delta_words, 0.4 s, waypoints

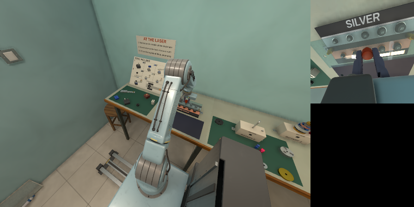R 252 574 656, 7 99 11, 87 -1 -49, 22. Base. Camera 647, 0 68 73, 100 0 0

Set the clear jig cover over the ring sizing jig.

R right 1 down 12 close 22 B500500500
